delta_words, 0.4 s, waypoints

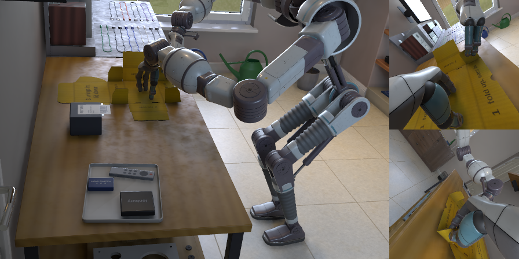R -50 815 2036, -39 90 -19, 14 -14 -98, 0, tips 22 47 153, 30 65 154, 6 68 154. L -121 850 1866, -1 100 0, 47 0 -88, 61, tips 21 -18 153, 30 -98 155, 6 -99 155. Base. Camera 1633, 4 48 88, 100 -9 0

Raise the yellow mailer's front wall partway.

R left 35 up 14 near 9 tipaway 4 tipright 15 open 1t501511496i499495498m500497498 L right 1 down 17 near 1 tipaway 0 close 1t500499500i500501499m500500500 B500500500
